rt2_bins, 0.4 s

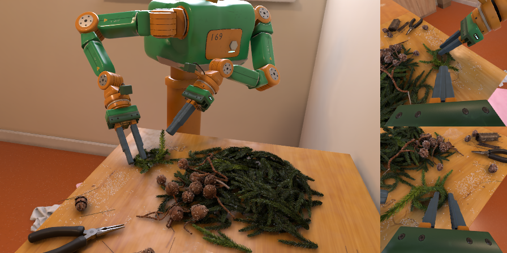R 276 -364 18, 74 -1 -67, -5 -100 -4, 23. L 258 -253 63, 12 -76 -64, -99 -13 -3, 0. Camera 927 -627 414, -77 50 -41, 53 85 3

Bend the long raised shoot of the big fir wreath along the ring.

0 128 128 128 128 128 128 254 127 149 167 128 127 128 255
